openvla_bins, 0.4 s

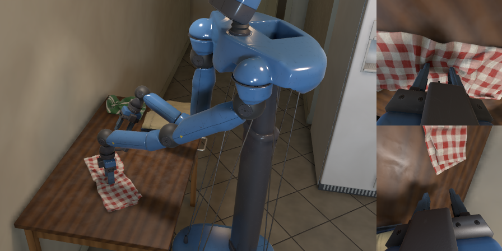R -335 23 2070, -49 81 31, -80 -28 -53, 50. L -361 240 1884, -3 84 54, -39 -50 77, 48. Base. Camera 2041, 3 -84 -54

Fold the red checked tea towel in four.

128 128 128 128 128 128 137 128 127 128 128 128 128 255 128 128 128
